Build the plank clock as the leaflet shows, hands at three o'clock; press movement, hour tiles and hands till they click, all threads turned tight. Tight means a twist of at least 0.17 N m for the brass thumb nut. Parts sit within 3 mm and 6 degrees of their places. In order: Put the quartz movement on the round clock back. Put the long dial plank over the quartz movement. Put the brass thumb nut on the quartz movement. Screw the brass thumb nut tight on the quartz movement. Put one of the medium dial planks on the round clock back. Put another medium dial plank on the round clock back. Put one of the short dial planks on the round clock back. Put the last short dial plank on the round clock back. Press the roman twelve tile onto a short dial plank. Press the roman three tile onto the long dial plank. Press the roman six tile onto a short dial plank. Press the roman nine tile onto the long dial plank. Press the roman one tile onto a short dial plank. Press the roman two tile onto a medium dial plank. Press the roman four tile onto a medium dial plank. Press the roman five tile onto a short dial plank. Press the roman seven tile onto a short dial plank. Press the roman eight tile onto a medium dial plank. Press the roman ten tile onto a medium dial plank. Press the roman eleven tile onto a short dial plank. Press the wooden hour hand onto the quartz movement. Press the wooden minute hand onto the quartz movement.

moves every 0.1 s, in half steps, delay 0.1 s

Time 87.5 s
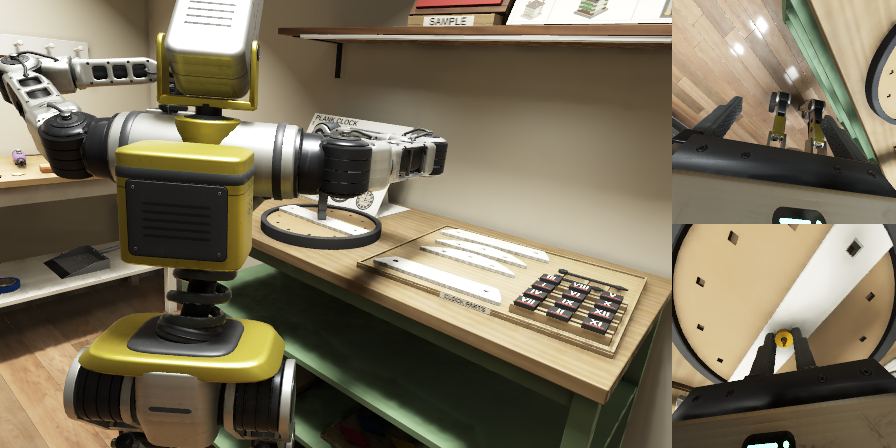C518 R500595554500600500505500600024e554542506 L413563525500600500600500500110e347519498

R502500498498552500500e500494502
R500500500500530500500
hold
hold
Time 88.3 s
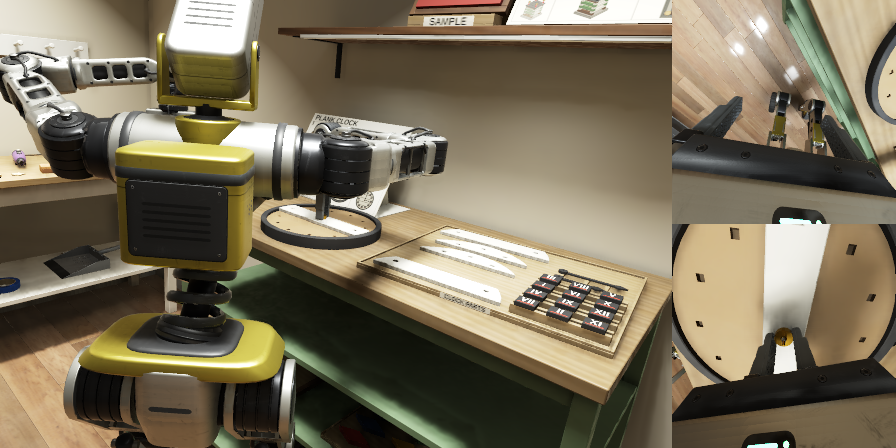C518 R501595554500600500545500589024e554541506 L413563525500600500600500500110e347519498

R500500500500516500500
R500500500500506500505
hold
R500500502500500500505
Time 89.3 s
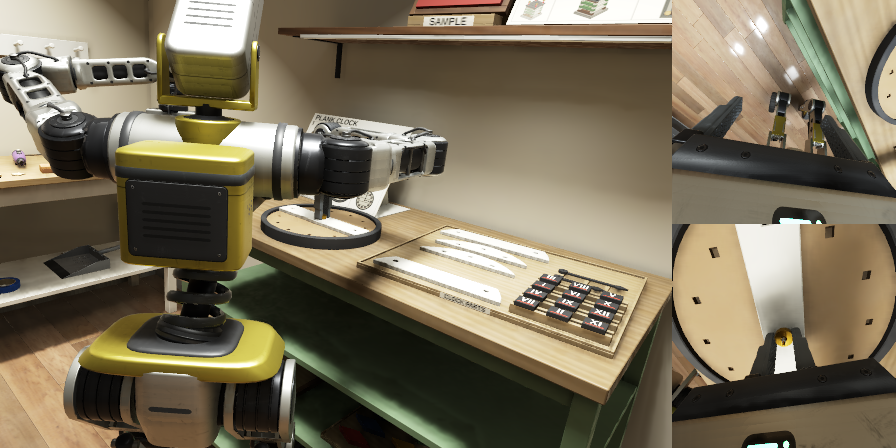C518 R501595554500600500568500573023e554542506 L413563525500600500600500500110e347519498

R500500500500572500500
R500500500500572500500
R500500500500564500505
R500500500500550498500
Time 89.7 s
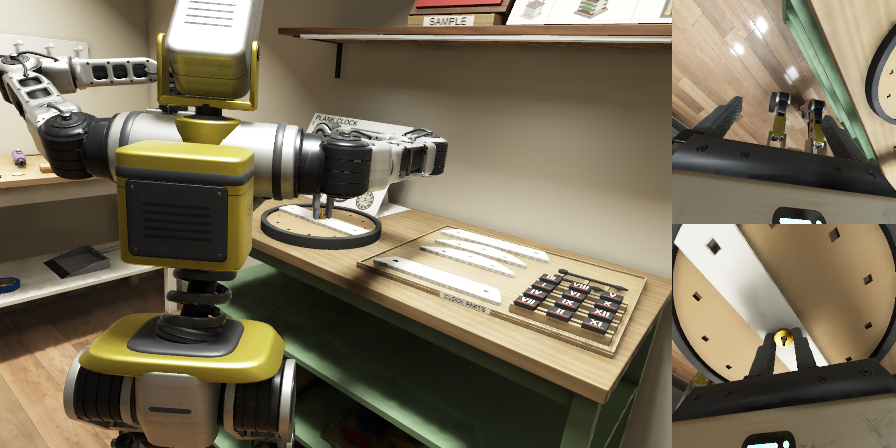C518 R501595554500600500595500531024e554542506 L413563525500600500600500500110e347519498

R500500500500528498500
R502500500500510500500
R502500500500502500505
hold
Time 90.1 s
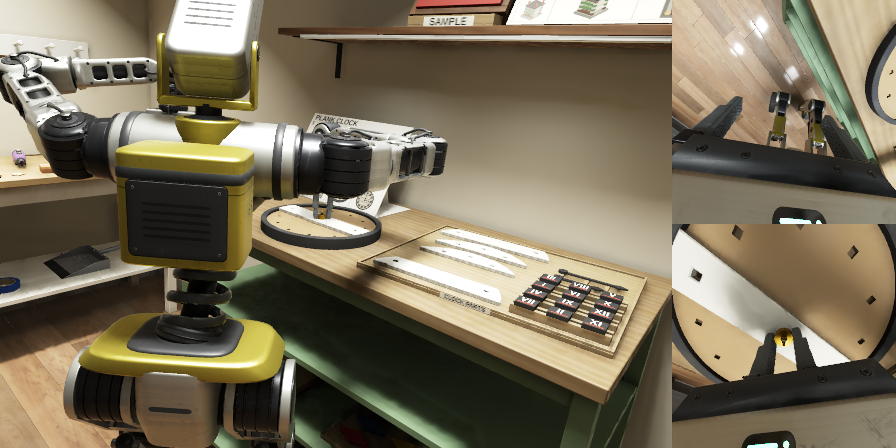C518 R501595554500600500599500513023e554542506 L413563525500600500600500500110e347519498

hold
R500500500500500500505
hold
hold
R502500500500500500512
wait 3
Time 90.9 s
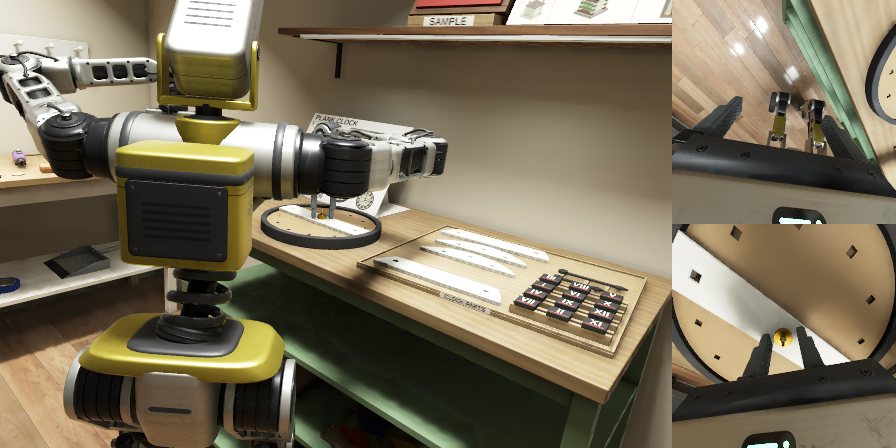C518 R501595554500600500599500513035e554542506 L413563525500600500600500500110e347519498

R498492500
R498480500e498484502 Le502500500
R509462498500498500535
R524446491500494500500
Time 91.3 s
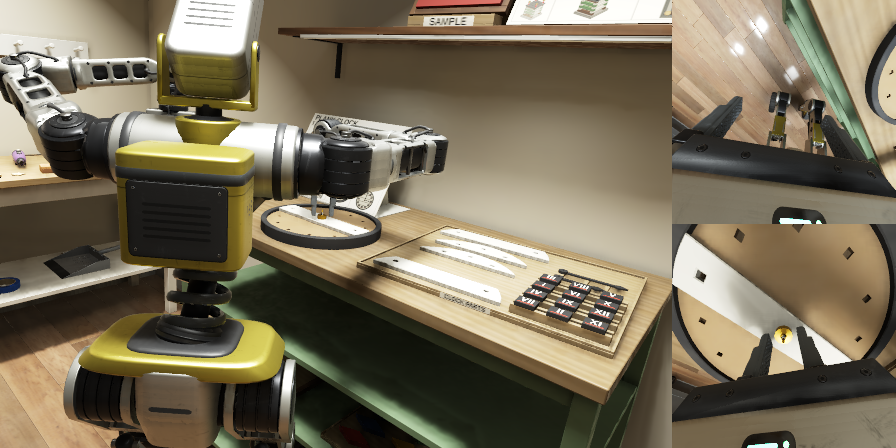C518 R502590554500600500599500514050e554539505 L413564525500600500600500500110e347519498

R551452478500488500500
R580476465500482500500
R598496460500478500500
R602500457500478500500
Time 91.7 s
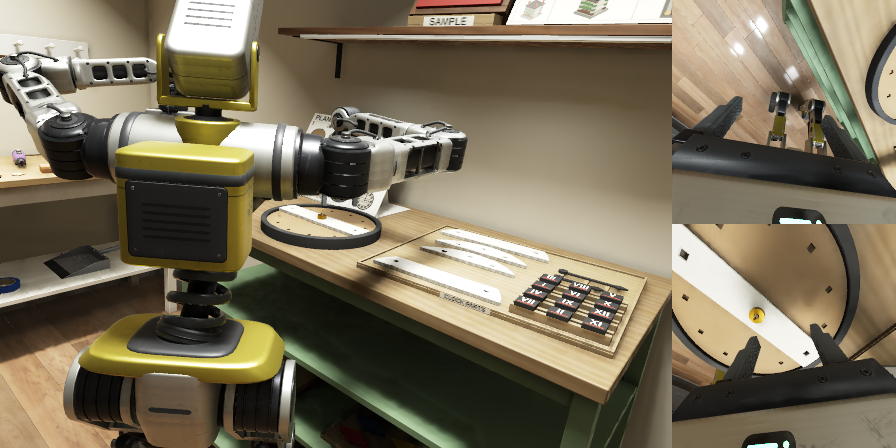C518 R517585548500600501597500525070e565538495 L413563525500600500600500500110e347519498

R602500459498478500500
R601500461498478500500
R604502468500476500500
R607500474500476500500
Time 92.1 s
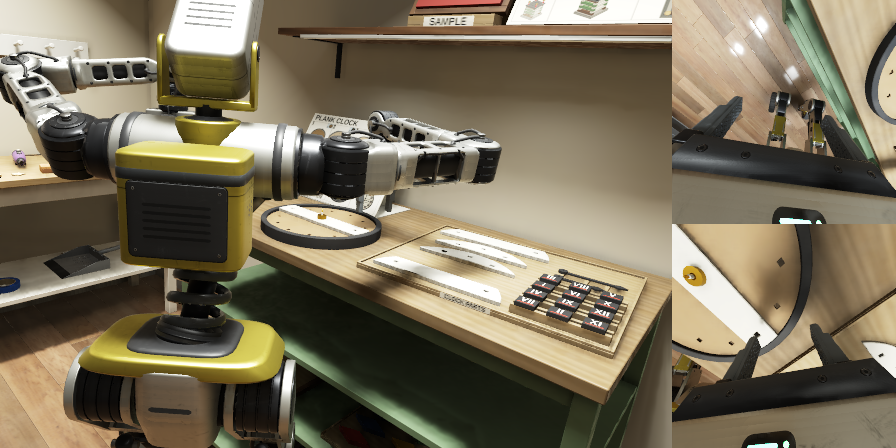C518 R539585540499600501591500541070e576539478 L413563525500600500600500500110e347519498

R609500485498476498500
R609500495498476498500
R609500505500476500500
R609500513500476500500
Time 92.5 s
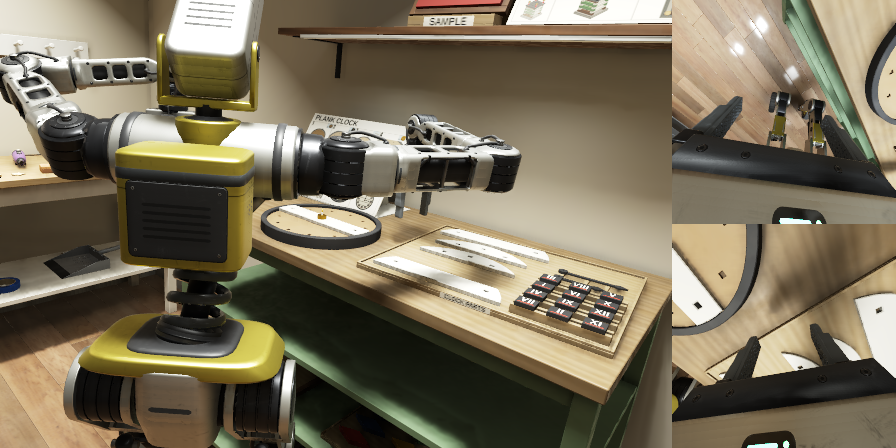C518 R562585538499600500582500557070e580540469 L413563525500600500600500500110e347519498

R608500523500476498500e496494507
R604500533500476498500e491492523
R601500538500478498500e486494540
R598502540500478498500e480496551
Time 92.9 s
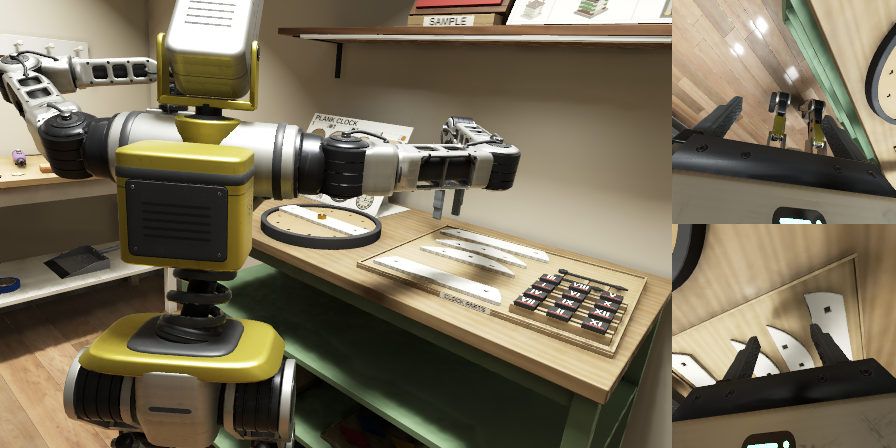C518 R588585545500600500570501571070e578539473 L413564525500600500600500500110e347519498

R587506534500480498500e477494555
R566516525502484498500
R541522518502490498500
R518524512
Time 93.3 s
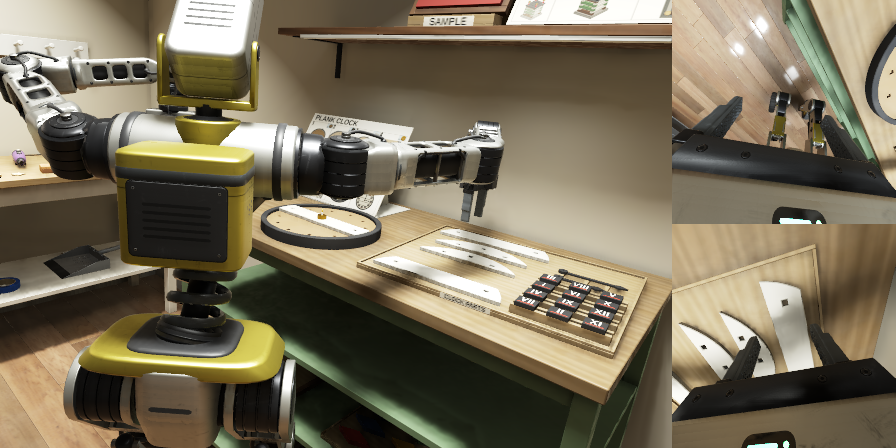C518 R600588550499600500563500578070e574539483 L413563525500600500600500500110e347519498

R505518505
hold
hold
hold
hold
